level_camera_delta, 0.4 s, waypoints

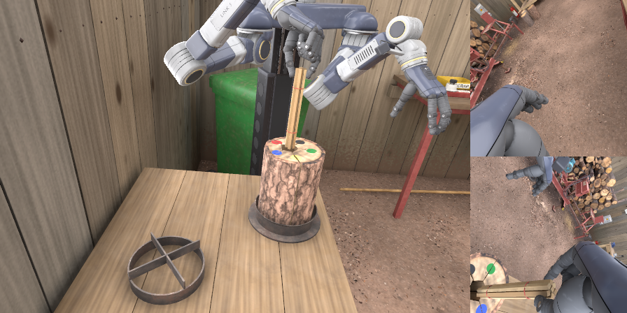R 159 163 709, -8 92 -39, 96 -3 -28, 10, tips 17 29 124, 15 64 125, 7 45 62, -10 43 56, -22 42 51. L 479 283 742, 0 100 0, -45 0 89, 96, tips 15 12 123, 21 -106 124, 4 -106 125, -13 -107 122, -28 -104 102. Base. Camera 586, 2 48 87, 100 -5 0

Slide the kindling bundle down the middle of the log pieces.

R499624500504500499490t500509498i502491498m500500500r500500500l500500500 B500500500
